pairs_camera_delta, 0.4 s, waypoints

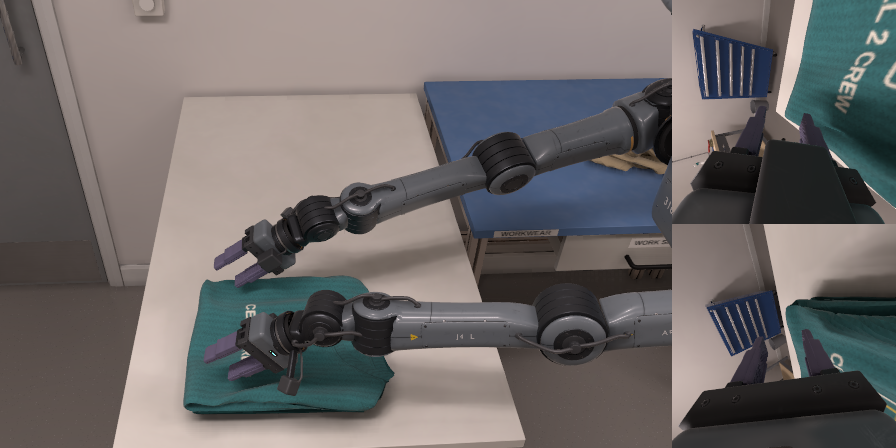R -202 90 1313, -82 48 33, 57 60 56, 50. L -188 232 1143, -82 41 39, 57 60 56, 50. Base. Camera 1845, 2 -76 -64

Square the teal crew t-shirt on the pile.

R: position x=+2 y=-4 z=-3 rotation rx=-0.3 ry=+0.4 rz=-0.5 grip=+4 | L: position x=+3 y=-4 z=-3 rotation rx=-0.4 ry=+0.3 rz=-0.8 grip=+4
